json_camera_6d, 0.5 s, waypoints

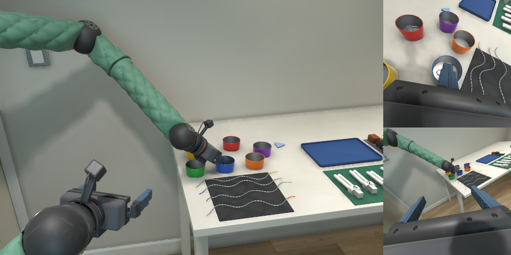R -145 127 719, 23 -15 96, 97 10 -22, 110. L 116 117 1305, 70 42 58, 47 35 -81, 0. Camera 1467, -3 -91 -41
{"right": {"position": [-0.145, 0.127, 0.719], "rotation": [0.060, -0.985, -0.163, 0.970, 0.096, -0.222], "gripper": 0.110}, "left": {"position": [0.116, 0.117, 1.305], "rotation": [0.540, -0.840, -0.048, 0.469, 0.347, -0.812], "gripper": 0.000}}

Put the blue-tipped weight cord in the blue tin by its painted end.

{"right": {"position": [-0.144, 0.127, 0.719], "rotation": [0.059, -0.985, -0.165, 0.970, 0.095, -0.222], "gripper": 0.110}, "left": {"position": [0.116, 0.117, 1.304], "rotation": [0.541, -0.840, -0.047, 0.469, 0.347, -0.812], "gripper": 0.020}}
